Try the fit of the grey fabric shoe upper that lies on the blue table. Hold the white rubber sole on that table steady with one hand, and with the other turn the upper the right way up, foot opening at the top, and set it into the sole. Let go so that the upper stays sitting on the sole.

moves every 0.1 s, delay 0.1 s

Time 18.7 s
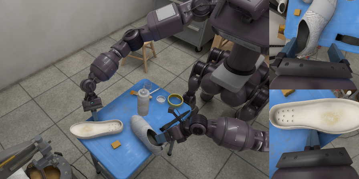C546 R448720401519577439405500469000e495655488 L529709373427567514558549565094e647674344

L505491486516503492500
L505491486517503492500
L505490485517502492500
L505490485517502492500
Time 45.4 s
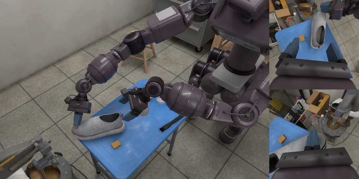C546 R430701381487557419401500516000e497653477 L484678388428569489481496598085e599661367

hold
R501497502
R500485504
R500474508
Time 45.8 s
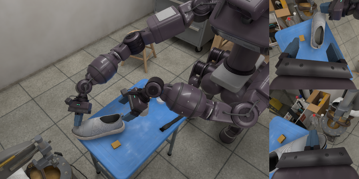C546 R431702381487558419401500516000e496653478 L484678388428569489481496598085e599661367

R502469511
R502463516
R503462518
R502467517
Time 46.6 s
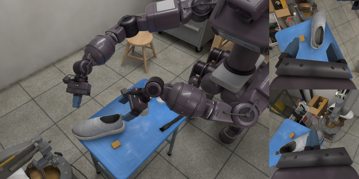C546 R432680391487558420401500516000e489640497 L484678388428569489481496598085e599661367

hold
hold
R501494504500500500540 L503494498501500500510
R502487509500500500540 L507487496
R502477516500500500540 L511477492
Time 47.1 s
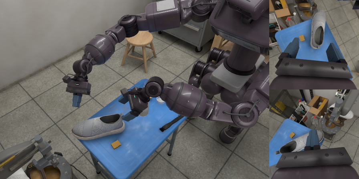C546 R433678392487558420401500516000e489638499 L484677387428569490481495598085e600660365

R503472519500500500540e496478524 L513473492
R502475518500500500540 L512475492
R502481513500500500540 L509482495
R501491507500500500540 L504491496
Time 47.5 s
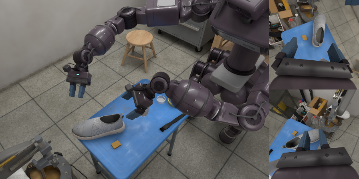C546 R433669398487558420401500516036e488632507 L489668385428569490481495598094e602658361

R500497502500500500540
R500500500500500500529 L500500500
hold
hold
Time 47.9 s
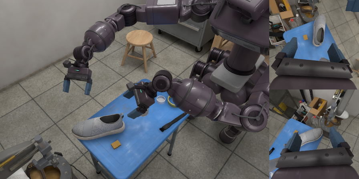C546 R434667400487558420401500516093e488630509 L490665384428569490481495598094e602657360

hold
hold
hold
hold
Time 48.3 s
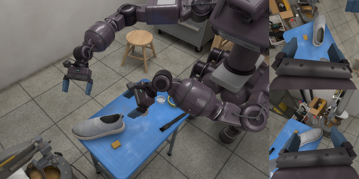C546 R434667400487558420401500516094e488630509 L490665384428569490481495598094e602657360

hold
hold
hold
hold
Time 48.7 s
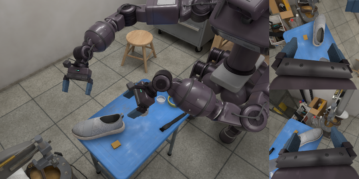C546 R434667400487558420401500516094e488630509 L490665384428569490481495598094e602657360

done
